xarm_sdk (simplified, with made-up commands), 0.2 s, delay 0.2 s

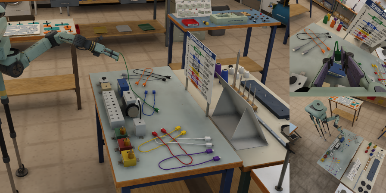R 882 -69 246, 89 2 -46, 24 -87 43, 18. Base. Camera 699 -2068 1060, 16 86 -49, 98 -18 1
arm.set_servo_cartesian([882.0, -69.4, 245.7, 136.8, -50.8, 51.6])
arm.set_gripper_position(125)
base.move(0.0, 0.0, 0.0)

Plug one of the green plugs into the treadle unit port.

arm.set_servo_cartesian([840.6, -87.6, 189.0, 141.0, -67.8, 43.8])
arm.set_gripper_position(59)
base.move(0.2, -0.2, 0.0)
